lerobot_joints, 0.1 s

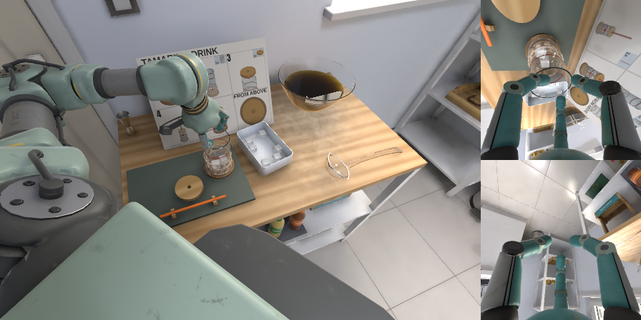R joints 71 72 -71 131 95 -100 35, 449 -346 200, 42 -4 -91, 54 82 21, 34, tips 0 -25 146, 21 12 147, -22 13 147. L joints 55 74 -58 134 97 -110 5, 411 373 169, 34 12 -93, -8 99 10, 39, tips 0 27 147, 24 -14 147, -24 -13 147. Torso joints 405. Base. Head 35 52. Camera 86 43 633, 50 35 -79, 57 -82 0
{"right_j1.pos": 71.4, "right_j2.pos": 72.4, "right_j3.pos": -71.2, "right_j4.pos": 131.5, "right_j5.pos": 94.9, "right_j6.pos": -100.0, "right_j7.pos": 35.0, "right_grip.pos": 24, "right_thumb_x.pos": 0.0, "right_thumb_y.pos": -24.9, "right_thumb_z.pos": 146.5, "right_index_x.pos": 21.2, "right_index_y.pos": 12.2, "right_index_z.pos": 146.8, "right_middle_x.pos": -21.7, "right_middle_y.pos": 12.5, "right_middle_z.pos": 146.5, "left_j1.pos": 54.6, "left_j2.pos": 73.8, "left_j3.pos": -57.6, "left_j4.pos": 134.0, "left_j5.pos": 96.7, "left_j6.pos": -109.7, "left_j7.pos": 5.1, "left_grip.pos": 27, "left_thumb_x.pos": 0.0, "left_thumb_y.pos": 27.1, "left_thumb_z.pos": 146.7, "left_index_x.pos": 24.0, "left_index_y.pos": -13.8, "left_index_z.pos": 146.6, "left_middle_x.pos": -23.6, "left_middle_y.pos": -13.5, "left_middle_z.pos": 146.7, "t1.pos": 405.4, "forward.pos": 0.0, "left.pos": 0.0, "turn_left.pos": 0.0, "pan.pos": 34.9, "tilt.pos": 52.3}

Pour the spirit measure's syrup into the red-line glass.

{"right_j1.pos": 71.5, "right_j2.pos": 72.5, "right_j3.pos": -71.2, "right_j4.pos": 131.5, "right_j5.pos": 94.9, "right_j6.pos": -100.0, "right_j7.pos": 35.0, "right_grip.pos": 24, "right_thumb_x.pos": 0.0, "right_thumb_y.pos": -25.4, "right_thumb_z.pos": 146.7, "right_index_x.pos": 21.6, "right_index_y.pos": 12.3, "right_index_z.pos": 146.9, "right_middle_x.pos": -21.4, "right_middle_y.pos": 12.3, "right_middle_z.pos": 146.9, "left_j1.pos": 56.6, "left_j2.pos": 77.4, "left_j3.pos": -55.9, "left_j4.pos": 133.4, "left_j5.pos": 100.8, "left_j6.pos": -109.2, "left_j7.pos": 2.2, "left_grip.pos": 42, "left_thumb_x.pos": 0.0, "left_thumb_y.pos": 37.8, "left_thumb_z.pos": 146.7, "left_index_x.pos": 32.7, "left_index_y.pos": -18.7, "left_index_z.pos": 146.6, "left_middle_x.pos": -32.5, "left_middle_y.pos": -19.4, "left_middle_z.pos": 146.7, "t1.pos": 405.4, "forward.pos": 0.0, "left.pos": 0.0, "turn_left.pos": 0.0, "pan.pos": 34.9, "tilt.pos": 52.2}
